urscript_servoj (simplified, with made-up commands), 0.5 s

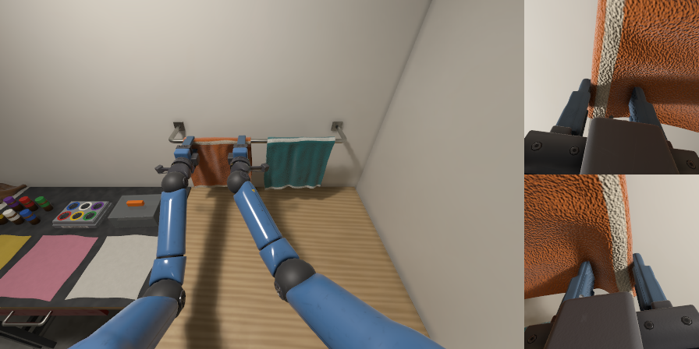R joints -29 45 63 -60 -33 -34, 821 79 998, 100 2 1, -1 0 100, 48. L joints 7 32 87 11 -29 -100, 815 279 997, 100 2 1, 1 0 -100, 49. Torso joints 657. Base. Head 0 40. Camera 112 0 1433, 77 0 -64, 0 -100 0
right: servoj([-0.5085, 0.7831, 1.1056, -1.0548, -0.5679, -0.6017])
right: rq_move(124)
left: servoj([0.1139, 0.5538, 1.5238, 0.1946, -0.5044, -1.7388])
left: rq_move(122)
set_torso([0.657])
set_base([0.000, 0.000, 0.0000])
set_head([0.0008, 0.6978])

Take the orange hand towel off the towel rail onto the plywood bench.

right: servoj([-0.5066, 0.7893, 1.0895, -1.0529, -0.5669, -0.5994])
right: rq_move(120)
left: servoj([0.1136, 0.5607, 1.5072, 0.1950, -0.5062, -1.7385])
left: rq_move(121)
set_base([0.000, 0.000, -0.0001])
set_head([-0.0004, 0.6997])
